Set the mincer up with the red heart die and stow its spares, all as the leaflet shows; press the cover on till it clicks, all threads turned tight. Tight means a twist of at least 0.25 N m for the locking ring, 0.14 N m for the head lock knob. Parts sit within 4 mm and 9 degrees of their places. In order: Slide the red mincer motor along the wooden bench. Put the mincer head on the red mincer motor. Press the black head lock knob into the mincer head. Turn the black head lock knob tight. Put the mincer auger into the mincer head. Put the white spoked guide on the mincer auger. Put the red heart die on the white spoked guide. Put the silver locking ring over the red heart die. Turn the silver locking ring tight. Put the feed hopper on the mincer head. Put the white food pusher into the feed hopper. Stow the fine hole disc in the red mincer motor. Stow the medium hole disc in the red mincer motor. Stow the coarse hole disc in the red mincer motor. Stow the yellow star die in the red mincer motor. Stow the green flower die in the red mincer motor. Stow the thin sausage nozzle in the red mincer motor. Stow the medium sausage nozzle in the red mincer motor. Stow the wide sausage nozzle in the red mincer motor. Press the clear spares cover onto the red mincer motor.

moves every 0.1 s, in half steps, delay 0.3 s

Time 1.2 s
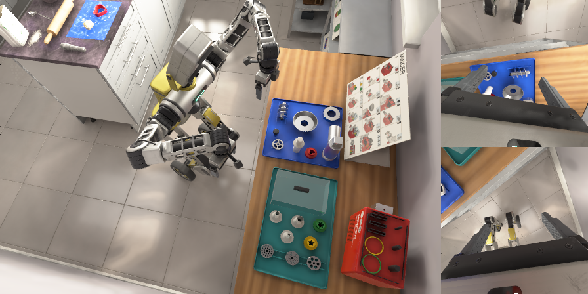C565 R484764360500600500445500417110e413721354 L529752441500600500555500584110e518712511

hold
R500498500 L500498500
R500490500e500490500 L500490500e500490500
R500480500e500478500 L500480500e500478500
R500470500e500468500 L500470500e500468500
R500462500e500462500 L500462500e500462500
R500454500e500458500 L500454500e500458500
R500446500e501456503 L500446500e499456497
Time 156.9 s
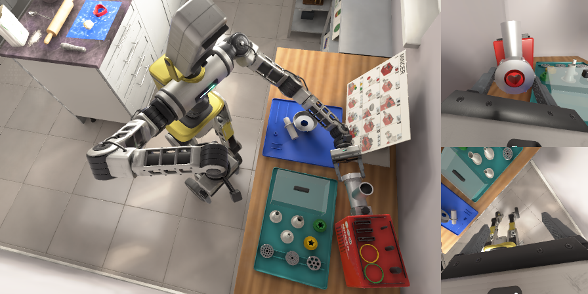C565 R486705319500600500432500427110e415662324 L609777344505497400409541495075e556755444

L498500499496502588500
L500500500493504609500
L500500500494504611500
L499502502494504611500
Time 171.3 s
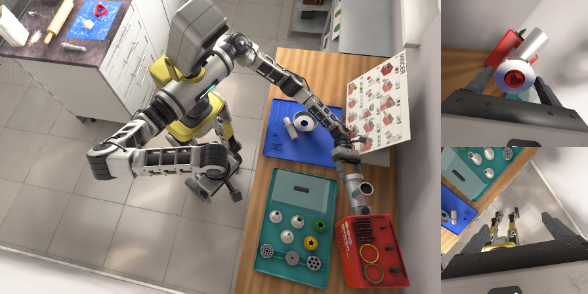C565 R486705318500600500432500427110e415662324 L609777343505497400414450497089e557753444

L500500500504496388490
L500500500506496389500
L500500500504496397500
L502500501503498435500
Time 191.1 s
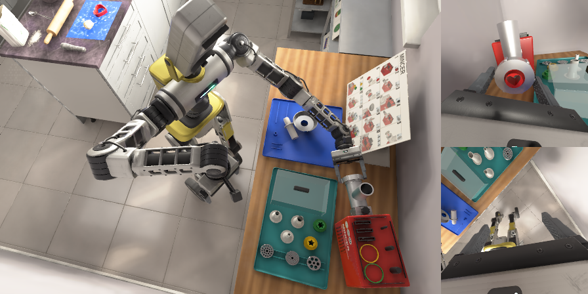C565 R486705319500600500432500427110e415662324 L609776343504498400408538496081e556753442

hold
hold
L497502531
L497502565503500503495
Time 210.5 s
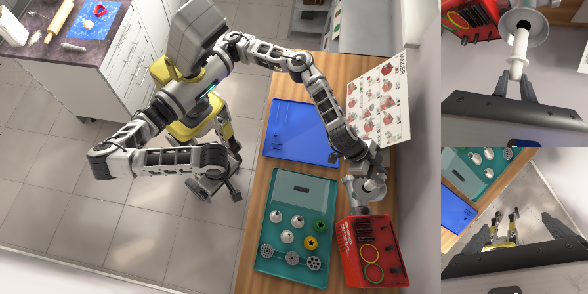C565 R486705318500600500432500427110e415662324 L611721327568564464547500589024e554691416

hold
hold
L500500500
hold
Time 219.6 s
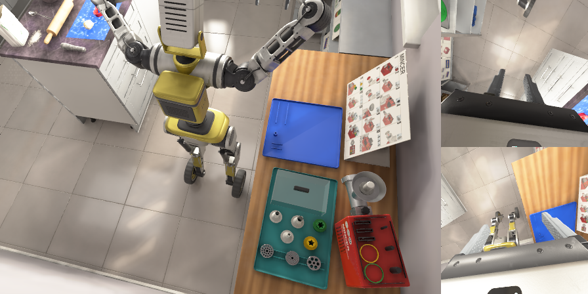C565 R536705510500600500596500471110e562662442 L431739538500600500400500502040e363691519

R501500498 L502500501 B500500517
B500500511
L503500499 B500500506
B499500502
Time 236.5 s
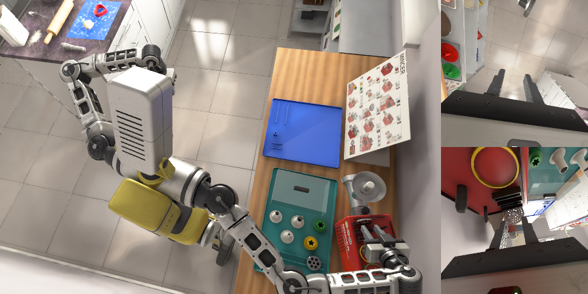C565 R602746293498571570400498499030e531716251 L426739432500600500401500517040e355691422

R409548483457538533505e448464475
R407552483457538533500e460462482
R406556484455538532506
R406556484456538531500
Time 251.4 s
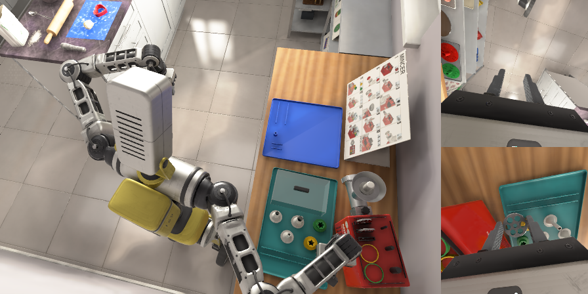C565 R572768269497600492402498519050e512697241 L426739432500600500401500517040e355691422

R568450528562488495500
R568464530562488495500
R565474531560488494500
R562488532558490493500
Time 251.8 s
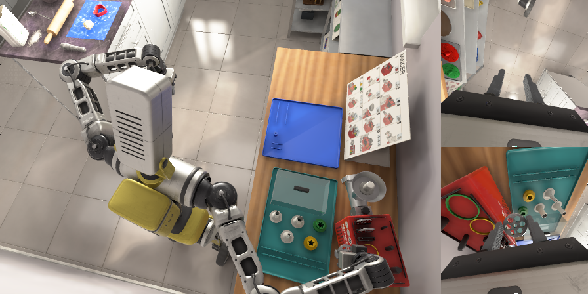C565 R585752274499595532401496509050e514704241 L426739432500600500401500517040e355690422

R558500532553490493500
R543512530539494496500
R524518524522496499500
R510514513509498500500
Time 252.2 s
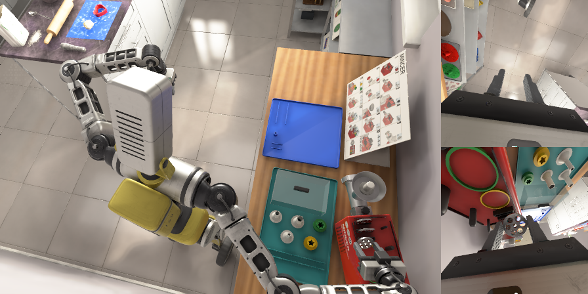C565 R599747281498572570400498499050e526713247 L426739432500600500401500517040e355691422

hold
R500502500
hold
hold
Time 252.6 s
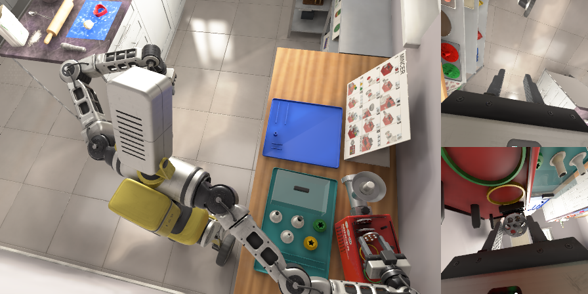C565 R604750285497560580400500496050e534718253 L426739432500600500401500517040e355691422

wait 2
R500500500500502500500
hold
R499502502501502498500
R500504504
R499506506
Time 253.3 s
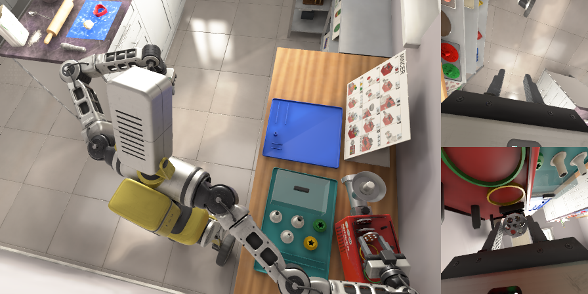C565 R604750285498560580400500497050e534718253 L426739432500600500401500517040e355691422

R499506506
R500506504
R500504504
R500504504
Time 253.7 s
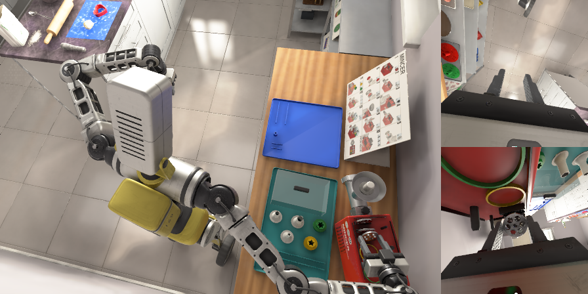C565 R604751286499560580400501498050e533719252 L426739432500600500401500517040e355691422

R499506502
hold
hold
hold
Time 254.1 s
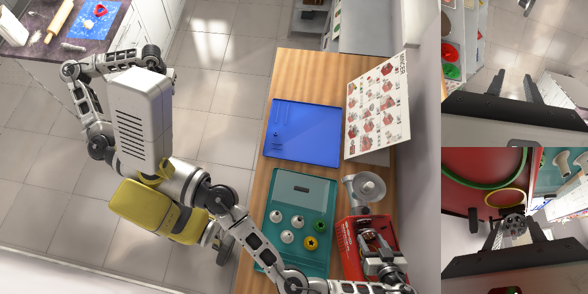C565 R604752287498560580400501497050e533719252 L426739432500600500401500517040e355691422

R501498494
R501498487
R500500485
R500504489
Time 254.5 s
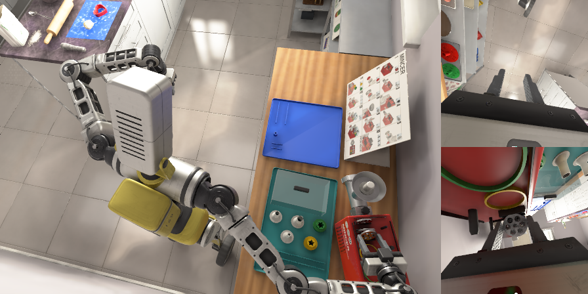C565 R603753287498560580400501497050e533720252 L426739432500600500401500517040e355691422

R501510494
R501512498
R501508498
hold
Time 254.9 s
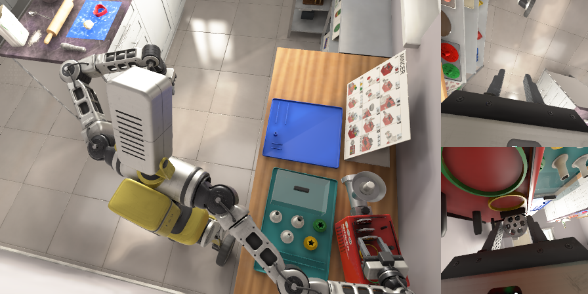C565 R604753285499560580400501498050e533719253 L426739432500600500401500517040e355691422

hold
R500500500500500500510
R500500500500500500508
hold
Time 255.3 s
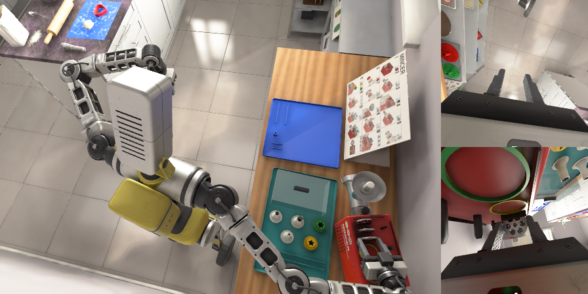C565 R604754284498560580400501497050e534720253 L426739432500600500401500517040e355691422

R500500500
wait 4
R500476485
R498450471497498501500
R480438476490492498500
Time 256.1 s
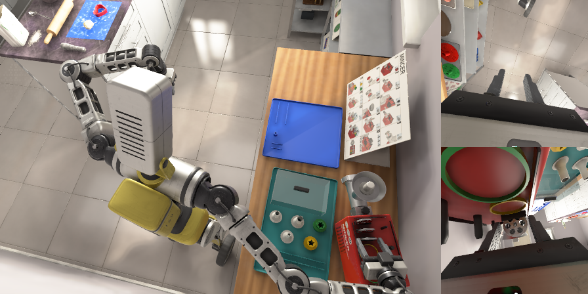C565 R604755284498560580400501497058e533720253 L426739432500600500401500517040e355691422

R463440490485486495496e475476478
R450456500478482495500
R445478506473480492500
R443498510473478492500
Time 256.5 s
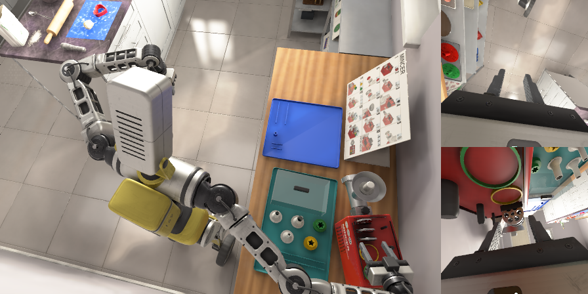C565 R602746280497563578400501495058e533715252 L426739432500600500401500517040e355691422

R442508511473478492500
R441518513473478492500
R441528513473476492494
R444544512473476492500e466500483
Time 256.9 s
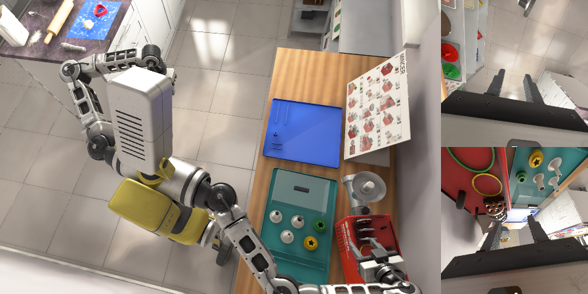C565 R591740281490577564402504480054e525711246 L426739432500600500401500517040e355691422

R446558513473478492500e468504484
R450576513476480494500e471508487 Le502500501
R456590511478482495500e476510489 Le500498500
R466598507483486494500e483512494
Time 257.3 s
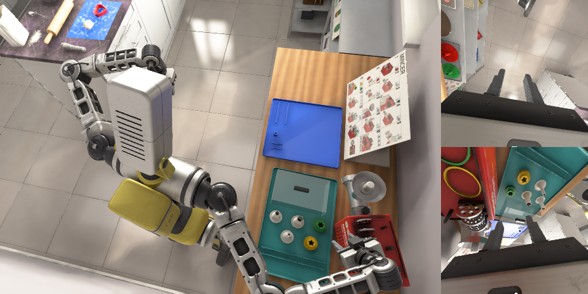C565 R578746284486589544407504462048e517710242 L426739432500600500401500517040e355691422

R475600506488490497500e491512496
R483600503492494499500e500518500 Le500502500
R490594502494496499500e504520502
R495574502e508518506
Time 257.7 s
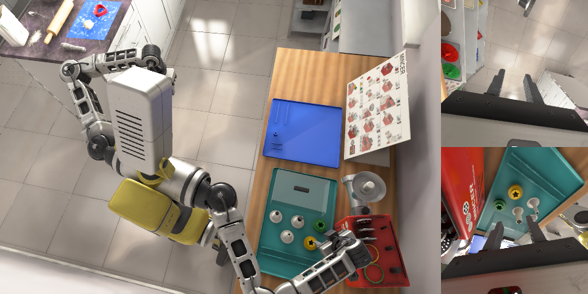C565 R569765286486595527413501450048e512712239 L426739432500600500401500517040e355691422

R498552499
R500524500
R500510500
hold
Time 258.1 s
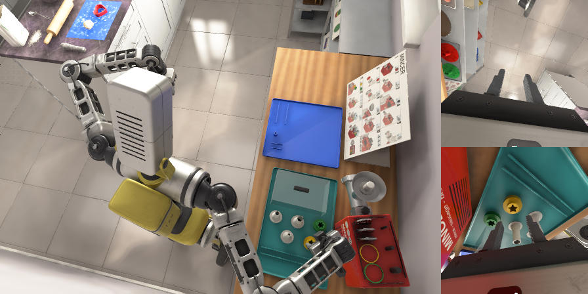C565 R566785287486597522415499447048e512716240 L426739432500600500401500517040e355691422

hold
hold
hold
hold
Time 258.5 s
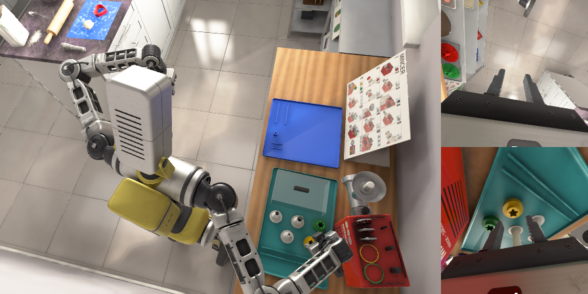C565 R566789287486597522415500447048e513717240 L426739432500600500401500517040e355690422

R500518500
R500536500
R502540501
R501532498
R501524498
R500516500
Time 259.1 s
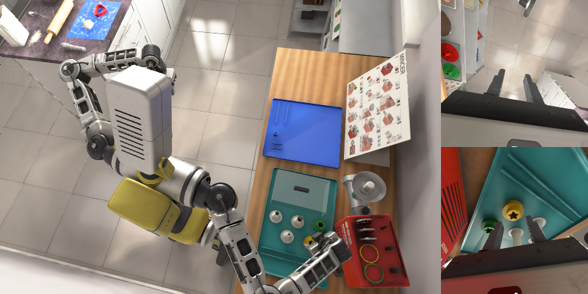C565 R566791287486597522415499447048e514717241 L426739432500600500401500517040e355690422

R499510502
hold
R500500500
R500498500500500500460
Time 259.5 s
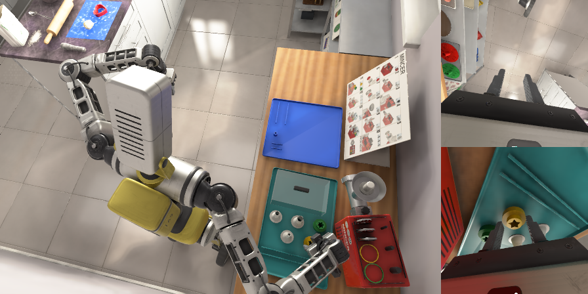C565 R566798287486597522415499447048e515719242 L426739432500600500401500517040e355690422

R500500500500500500460
R500500500500500500460e496510500
R500500500500500500490e496510500
R501500498500500500490e498500499
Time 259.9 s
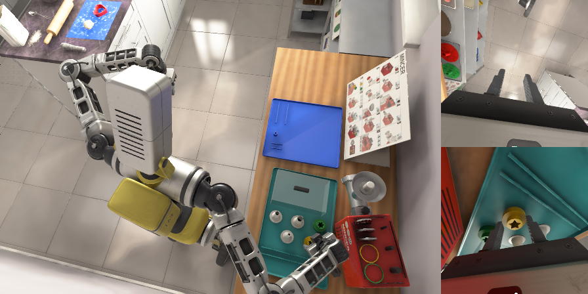C565 R566798287486597522415500447034e515719242 L426739432500600500401500517040e355690422

R501500498500500500490
R500500500
hold
hold
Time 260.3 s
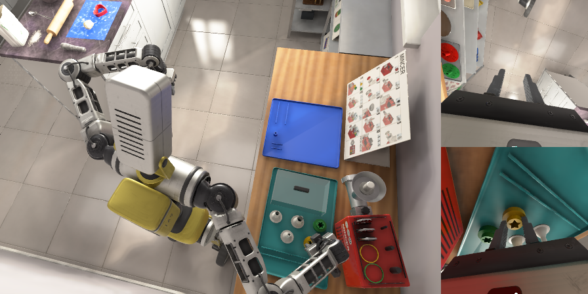C565 R566798287486597522415500447031e515720242 L426739432500600500401500517040e355690423

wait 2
R505474498499500497500
R513444495497498492500
R526420490494496484500e486478492
R540408485493494477500
R550402481492494474500
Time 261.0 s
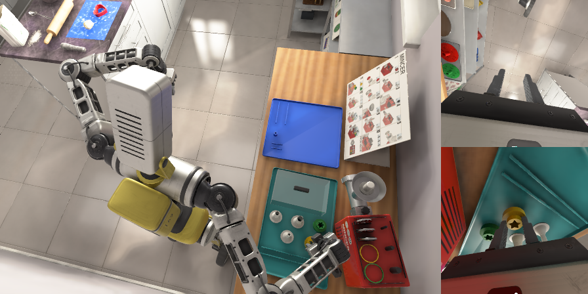C565 R566796287487597522415500447031e514719241 L426739432500600500401500517040e354690423

R554402478489496475500e495470496
R554402478489498475500e501476498
R552400477488498477500e506480501
R553400475489500480500
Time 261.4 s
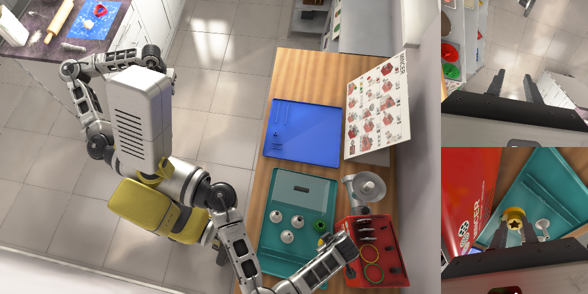C565 R574777284501599516418510444031e512713239 L426739432500600500401500517040e355690423

R553402473491502481500
R553404473491504485500
R551408474491504490500e532472516
R541442477497504507500e546480525
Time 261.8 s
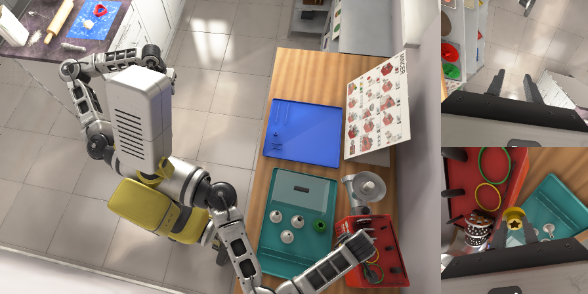C565 R586755278518598508421519442031e513707240 L426738432500600500401500517040e355690423

R535478481505504524500e560488533
R538500488510504531500
R541512496517504532500
R530538507518504532500
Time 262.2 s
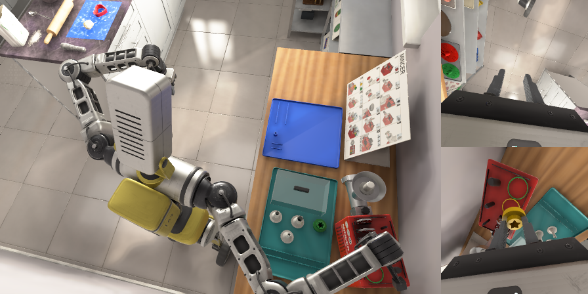C565 R597737272519598504420518443031e520702243 L426739432500600500401500517040e354690422

R518560513518502528500
R506562511514500522500
R497548507509500515500
R494526504
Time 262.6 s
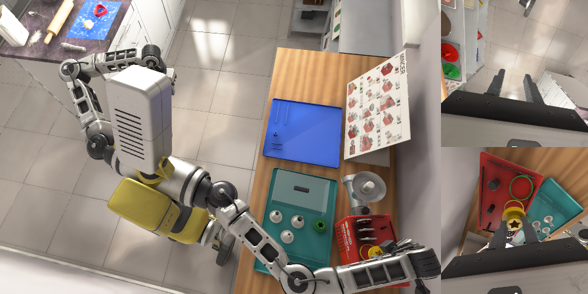C565 R604742272495599516416505447031e535701254 L426739432500600500401500517040e354690423

R497508501502500501500
R500502500
hold
hold
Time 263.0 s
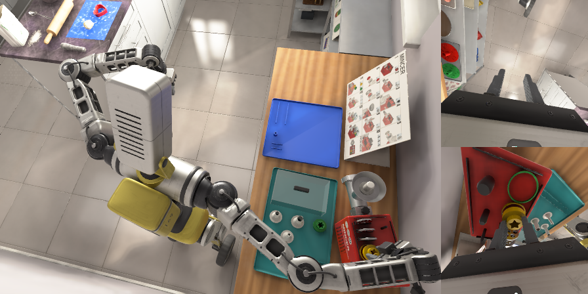C565 R604751274486597522415500447031e540704258 L426739432500600500401500517040e354690423

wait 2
R499508502
R499518502
R500520500
R501516498
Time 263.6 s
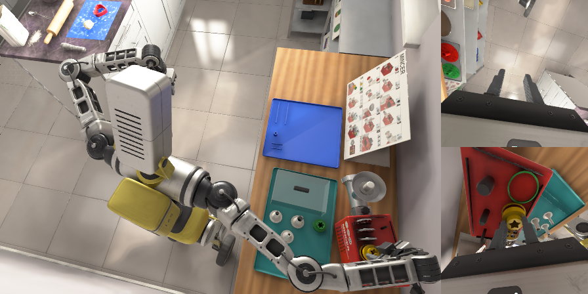C565 R604751274487597522415500447031e540704258 L426739432500600500401500517040e354690423

hold
R500502500
hold
hold
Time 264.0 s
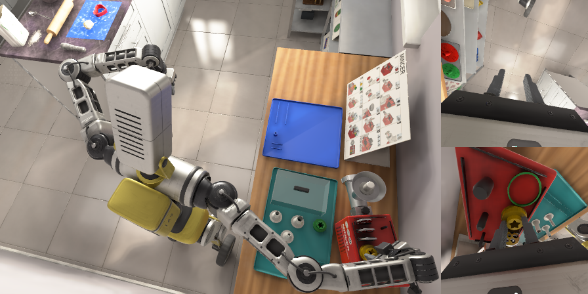C565 R604755274486597522415500447031e539705258 L426739432500600500401500517040e354690423

R500502500500500500512
hold
hold
hold
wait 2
